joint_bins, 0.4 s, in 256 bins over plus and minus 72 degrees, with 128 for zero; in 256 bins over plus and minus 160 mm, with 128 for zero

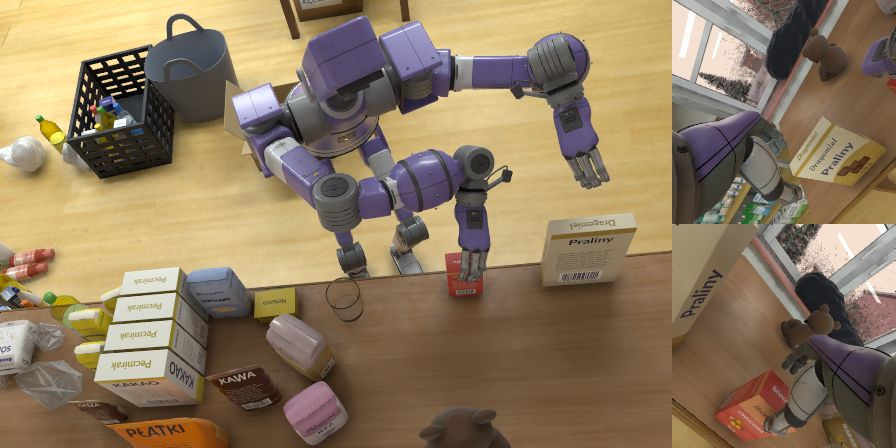R joints 135 -11 -95 82 -121 110 -83, 525 114 133, 6 -28 -96, 96 -26 14, 74, tips 15 2 124, 21 91 125, 3 91 125, -13 92 122. L joints 111 64 -28 110 67 -98 -5, 534 360 322, 29 35 -89, -89 44 -12, 59, tips 15 -10 125, 21 -84 125, 4 -83 125, -13 -84 121. Torso joints 278. Camera 1094 -155 1303, -56 2 -83, 33 92 -20

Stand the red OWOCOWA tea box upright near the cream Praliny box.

140 127 130 123 127 128 118 196 128 128 128 128 128 128 128 128 128 128 128 128 128 128 128 128 128 128 128 157 128 128 128 128 128 128 128 128 128 128 128 128 128
